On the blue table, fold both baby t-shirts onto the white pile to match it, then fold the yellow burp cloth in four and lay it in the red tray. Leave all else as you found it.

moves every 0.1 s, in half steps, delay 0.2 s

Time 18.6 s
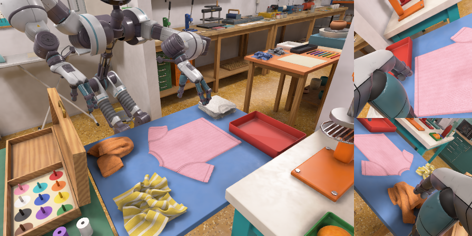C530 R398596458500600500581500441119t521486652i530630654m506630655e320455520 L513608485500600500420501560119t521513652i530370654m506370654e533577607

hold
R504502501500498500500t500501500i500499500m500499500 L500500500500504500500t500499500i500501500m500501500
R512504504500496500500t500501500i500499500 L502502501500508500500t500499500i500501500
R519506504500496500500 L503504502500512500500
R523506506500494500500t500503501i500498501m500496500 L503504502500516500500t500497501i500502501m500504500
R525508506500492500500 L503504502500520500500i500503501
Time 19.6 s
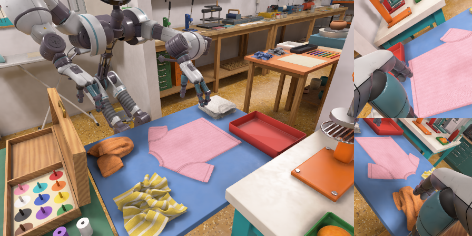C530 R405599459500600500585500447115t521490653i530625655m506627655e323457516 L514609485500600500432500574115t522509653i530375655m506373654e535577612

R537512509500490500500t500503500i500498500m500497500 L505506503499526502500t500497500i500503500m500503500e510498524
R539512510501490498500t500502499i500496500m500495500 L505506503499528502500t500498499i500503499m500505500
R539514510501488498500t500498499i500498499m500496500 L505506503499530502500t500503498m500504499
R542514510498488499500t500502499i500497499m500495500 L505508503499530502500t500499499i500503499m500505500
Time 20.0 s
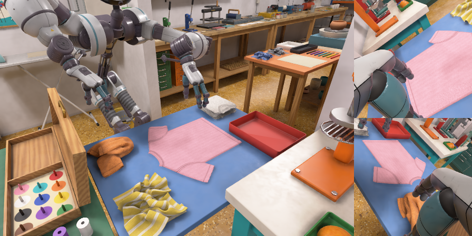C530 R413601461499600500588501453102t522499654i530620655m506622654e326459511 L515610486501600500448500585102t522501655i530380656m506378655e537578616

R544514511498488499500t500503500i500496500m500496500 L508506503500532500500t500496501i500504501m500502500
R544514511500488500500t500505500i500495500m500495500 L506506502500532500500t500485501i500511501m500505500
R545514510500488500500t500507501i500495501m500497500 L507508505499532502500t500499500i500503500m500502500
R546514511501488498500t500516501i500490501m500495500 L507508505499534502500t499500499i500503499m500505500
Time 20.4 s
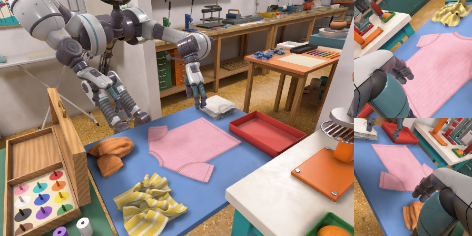C530 R422604463500600500592500461096t522500653i530617655m506617654e330462504 L516611487501600500469500595097t522500654i530383655m506382654e539579621

R546514511501488498500t500502500i500499500m500498500 L507508505499534502500t499501499i500501499m500505500e505498513
R545516512500486500500t500501499i500498499m500495500 L503508502499534502500i500505500m500505500
R546516511500486500500t500498499i500499499m500495500 L505508503500534500500t500496500i500505500m500505500
R548514512500486497500t500502500m500495500 L507508505502534501500t500496500i500506500m500505500
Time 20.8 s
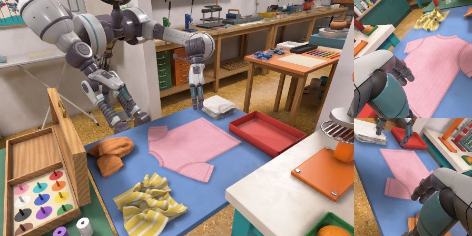C530 R432607466500600500595500469081t522509654i530610655m506612654e337464498 L517613487501600500494501600087t521496653i530389654m506388654e539579624

R548514512500488497500t500504500i500495500m500495500 L507508505500534503500t500496500m500505500
R545516512501488498500t500504500i500495500m500495500 L505508503500534503500t500496500i500505500m500505500
R546516511500488500500t500504500i500495500m500495500 L505508503500534500500t500496500i500504500m500505500
R546514511500488500500t500504500i500495500m500495500 L506506502500532500500t500496500i500505500m500505500
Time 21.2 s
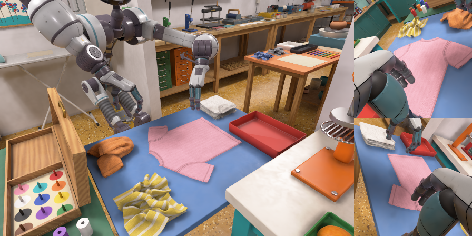C530 R442610468500600500598500479075t522510653i530606654m506606654e345468492 L518615488500600500520500598076t521492653i530395654m506394654e539580624

R545514512501488498500t500504500i500495500m500495500 L505506503500532500500t500496500i500504500m500505500
R542514510501488498500t500504500i500495500m500495500 L503506502502532501500t500496500i500505500m500505500
R540514509501488498500t500504500i500495500m500495500 L503508502502530501500t500496500m500505500e494500484
R540512509498488499500t500504500i500495500m500495500 L505508503500530500500t500496500i500505500m500505500e495498482
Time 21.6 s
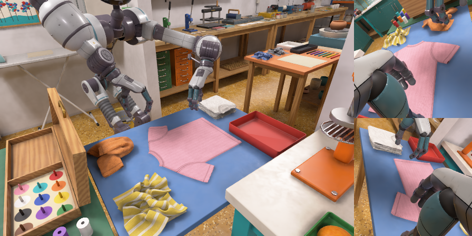C530 R452613470500600500599500488064t522515653i530600654m506600655e354470488 L519616489501600499543500590066t521487653i530401654m506400654e538582622

R539512510498488499500t500504500i500496500m500496500 L505506503500528500500t500496500m500504500
R536512511501490498500t500504500i500495500m500496500 L503504502502526501500t500496500i500504500m500504500
R536510508501490498500t500504500m500497500 L503504502502526501500t500496500i500503500m500503500
R534510507500490500500t500504500i500496500m500496500 L503506502500524500500t500495500i500504500m500504500
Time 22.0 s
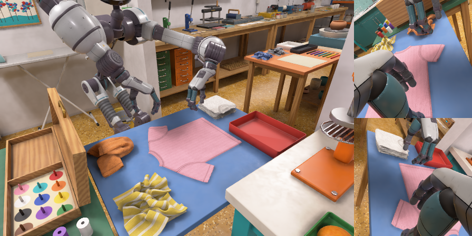C530 R460616472500600500600500497054t522520653i530594655m506594654e363473485 L520618490500600500562500579056t521482653i530406654m506406654e537582619

R531510507500492500500t500504500 L503506502500522500500t500495500
R529508508501494498500t500504500i500497500m500497500 L503506502500520500500t500495500i500503500m500503500
R524510507501494498500m500499500 L503504502500520500500t500495500i500502500m500502500
R521508505498494499500t500512498i500492499m500495499 L502504501502518501500t500495500i500502500m500502500
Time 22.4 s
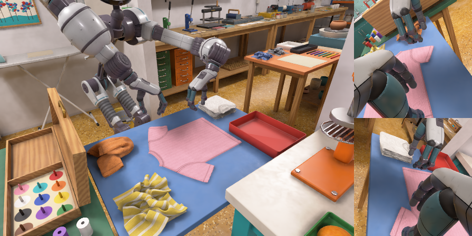C530 R467618474499600500600501503045t522524653i530590654m506590654e371475483 L521619490500600499575500567046t521477653i530410654m506410654e535583615

R519506504498494499500t499501500i500499500m500498500 L502502501503514500500t500495499i500502500
R515502503t500502500i500499500 L502502501501508498500t501486497i500509498m500505498
Rt500497501i500503501 Lt500499500i500501500m500501500
Lt501493499i500504499m500503499
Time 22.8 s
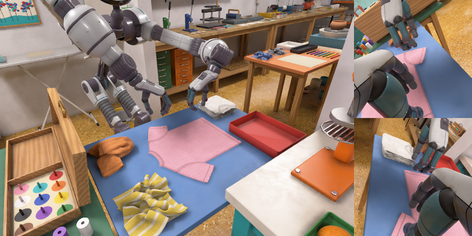C530 R472620475500600500600500507035t522530653i529585654m506587654e375477482 L521620490500600500582500557038t521471653i530413654m506412654e534583611

L500500500500500500500t499506501i500496501m500498501
Li500497501
R499502502 L500500500
R501502506500498500500 L501500506t500503501 B501500498
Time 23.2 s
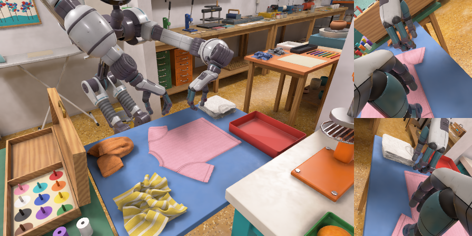C530 R472620475500600500600500507038t521529653i530588655m506587654e375478482 L521620491500600500582500557029t522466652i530416654m506415654e534582611

R501500508 L502500511 B503500497
R505500511502498501500 L504500515500498500500e509496519 B505500495
R507500515502498501500 L505500518 B506500494
R506502519500496500500 L505500523500496500500 B507500492
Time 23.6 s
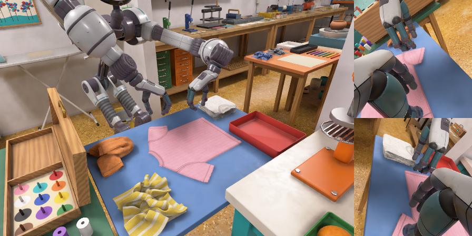C530 R472620475500600500600500508038t521529653i530588655m506587654e375478481 L521619491500600500583500556038t521472653i530413655m506413654e534583611

R505500523500496500500 L504502530502496501500 B508500490
R507498525500496500500 L503500534502496501500 B510500489
R508500527500496500500 L503500537500496500500 B511500488
R508502530500494500500 L508502540500494500500 B512500487
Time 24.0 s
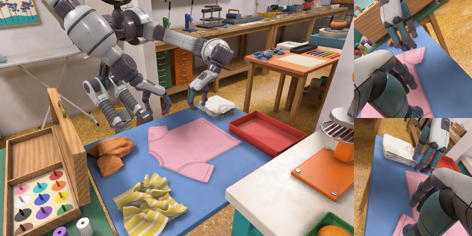C530 R472620476500600500600500508038t521529653i530588655m506587654e375478480 L521619491500600500583500556038t521472653i530413655m506413654e539583612

R510502534500494500500 L509502543500494500500 B513500485
R511500537500494500500 L507498546499494502500 B514500484
R510500539500494500500 L507500549500494503500e518502554 B515499484
R511500540500492500500 L509502553502494501500 B515499483
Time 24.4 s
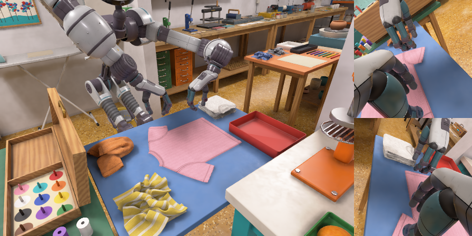C530 R472620475500600500600500508038t521529653i530588655m506587654e375477477 L521620491501600500582500557038t521472653i530413655m506413654e545585612

R513500541500492500500 L509500553500494500500 B516500482
R512500542502492501500 L508500555500492500500 B516500481
R512500545502492501500 L508500557502492501500 B517500481
R512502545500492500500 L508500557502492501500 B517500481
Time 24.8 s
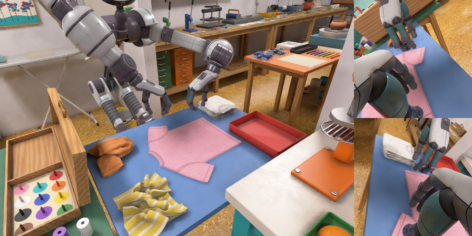C530 R471620475500600500600500508038t522529653i530588655m506587654e374477474 L521620490500600499583500556038t521472653i530413655m506413654e553586611

R510502544501494498500 L508500557502494501500 B517500481
R510500544501494498500 L508500557500494500500e515496562 B517499481
R510498544500492500500 L507498556500492500500e514494564 B517499481
R510500544500492500500 L508500555502492501500e512496560 B517500482
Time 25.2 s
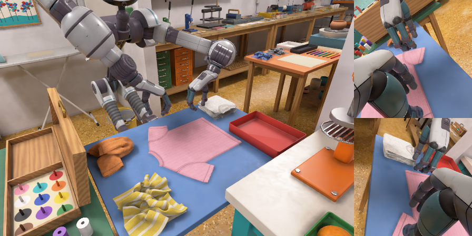C530 R471620475500600500600500507038t522529653i530588655m506587654e374478470 L521620491500600500583500556038t521472653i530413655m506413654e561587610

R513502544500492500500e509506494 L511500554502494501500 B516500482
R513502541502494501500e509508494 L509502553502494501500 B515500482
R511500540502494501500e509508494 L506500551500494500500 B515500483
R508500537500492500500 L505500548500494500500 B515500484
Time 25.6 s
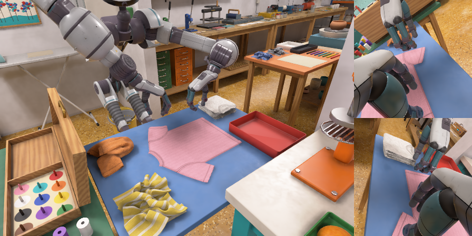C530 R471620475500600500600500507038t522529653i530588655m506587654e373479465 L521620490500600500583500556038t521472653i530413655m506413654e569586609

R509500536 L508500545500494500500 B514500485
R510500531500494500500 L507500542500494503500 B512500486
R508500530500494500500 L507500539500494503500 B511500487
R506498529 L506498536500496500500 B510499488
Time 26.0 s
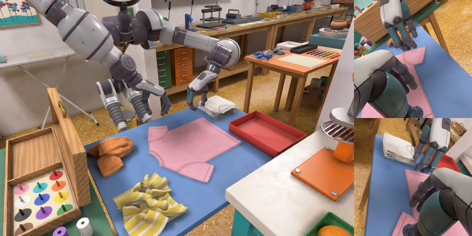C530 R471620475500600500600500507038t522529653i530588655m506587654e371480460 L521620490501600500583500556038t521472653i530413655m506413654e575585607

R505498523500496500500 L504500532 B509499489
R505500518 L502500526500498500500 B508500491
R505502518501496498500 L505500521502496501500 B507500493
R504500515e497510493 L505500518 B506500494
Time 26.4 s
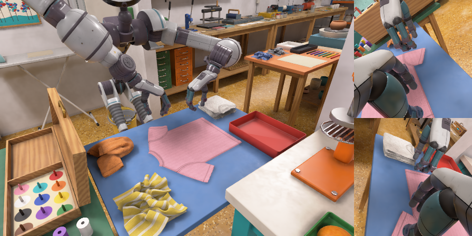C530 R470620475500600500600500507038t522529653i530588655m506587654e370481458 L520620490500600500583500556038t521472653i530413655m506413654e578584606

R503500510e500504497 L502500514500498500500 B504500496
R501500506e501502498 B502500497
Re501502498 L499500504
Re500500500 L499498502
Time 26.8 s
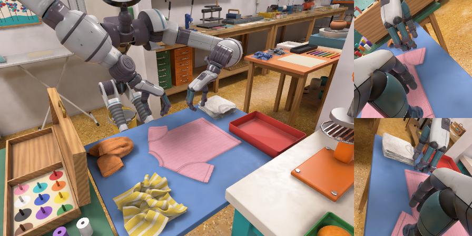C530 R471620474501600500600499507038t522529653i530588655m506587654e369482455 L520620490500600500583500556038t521472653i530413655m506413654e580583606

Re500500500
R500500500e500500500
Re500500500
Re500500500
Re500500500
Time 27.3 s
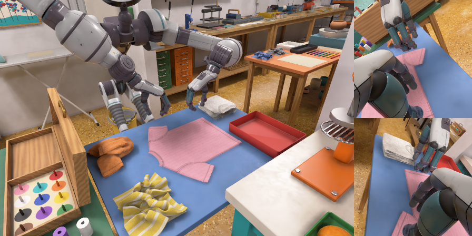C530 R470620475501600500600499507038t522529653i530588655m506587654e369482455 L520620490500600500583500556038t521472653i530413655m506413654e580583606

Re500500500
Re500500500
Re500500500
Re500500500
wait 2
R501516498 L501518498
R502534497e490552466 L502536497
R503550495e482580453 L503550492
R505554493e476592451 L504554491
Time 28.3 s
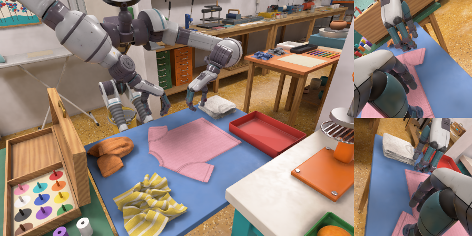C530 R471621475501600500600499507038t522529653i530588655m506587654e369484454 L520621490500600500583500556038t521472653i530413655m506413654e580584606

R503550495500498500500e474588457 L502552494
R502540497e479574468 L502542497
R502522501e484542481 L501522498
R502508501e493518493 L500508500
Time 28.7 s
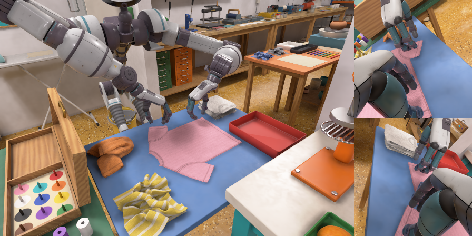C530 R471632473500600500600500507038t522529653i530588655m506587654e365501445 L521632488500600500583500556038t521472653i530413655m506413654e579588606

R500500500
hold
hold
R500502500 L500502500
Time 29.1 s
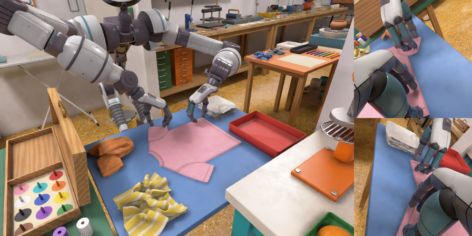C530 R471635473500600500600500507038t522529653i530588655m506587654e364506442 L521635488500600500583500556038t521472653i530413655m506413654e579589606

R500504500 L502504501
R500506500 L502506501
R500506500 L500506500
R500506500 L498506499
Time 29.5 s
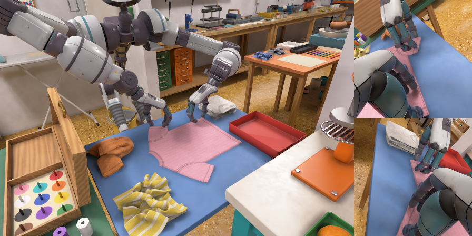C530 R471635473500600500600500507038t522529653i530588655m506587654e363507442 L521635488500600500583500556038t521472653i530413655m506413654e579589606

R500506500 L500506500
R500506500 L500508500
R500504500 L500508500
R500504500 L500506500
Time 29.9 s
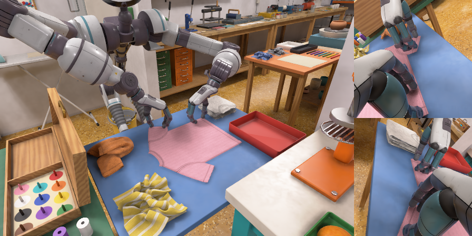C530 R471637473500600500600500507038t522529653i530588655m506587654e363509441 L521636488500600500583500556038t521472653i530413655m506413654e578590606

R500506500 L500506500
R501508498
R503506500
R503506500 Lm499500501
